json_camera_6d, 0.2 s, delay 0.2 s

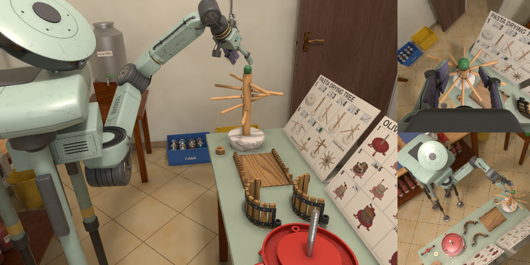R 165 -281 1129, 53 44 73, 67 30 -67, 65. Base. Camera 648, -5 -89 -45
{"arm": {"position": [0.165, -0.281, 1.129], "rotation": [0.515, -0.847, 0.131, 0.672, 0.305, -0.675], "gripper": 0.065}, "base": [0.000, 0.000, 0.000]}

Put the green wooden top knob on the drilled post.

{"arm": {"position": [0.138, -0.304, 1.091], "rotation": [0.516, -0.847, 0.132, 0.672, 0.305, -0.675], "gripper": 0.070}, "base": [0.000, 0.000, 0.000]}
